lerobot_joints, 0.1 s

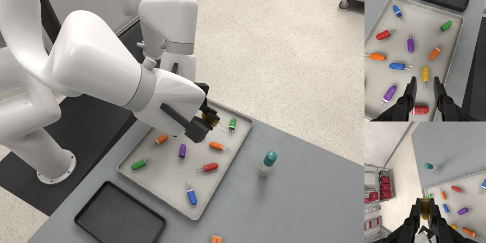R joints -35 -37 43 139 71 44 -2, 512 -165 1074, 59 43 -68, -27 -69 -67, 17. L joints 30 -5 19 139 46 22 -66, 378 -55 927, 13 -52 -84, -97 -25 0, 34. Camera 613 -440 1465, -29 51 -81, 89 45 -3
{"right_j1.pos": -34.9, "right_j2.pos": -37.0, "right_j3.pos": 43.0, "right_j4.pos": 138.9, "right_j5.pos": 71.4, "right_j6.pos": 43.8, "right_j7.pos": -2.4, "right_grip.pos": 19, "left_j1.pos": 30.3, "left_j2.pos": -5.0, "left_j3.pos": 18.7, "left_j4.pos": 139.3, "left_j5.pos": 45.7, "left_j6.pos": 21.9, "left_j7.pos": -65.8, "left_grip.pos": 38}

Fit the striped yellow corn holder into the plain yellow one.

{"right_j1.pos": -34.8, "right_j2.pos": -36.6, "right_j3.pos": 42.8, "right_j4.pos": 138.9, "right_j5.pos": 71.9, "right_j6.pos": 43.8, "right_j7.pos": -2.8, "right_grip.pos": 0, "left_j1.pos": 30.3, "left_j2.pos": -4.9, "left_j3.pos": 18.7, "left_j4.pos": 139.2, "left_j5.pos": 45.7, "left_j6.pos": 21.9, "left_j7.pos": -65.8, "left_grip.pos": 38}
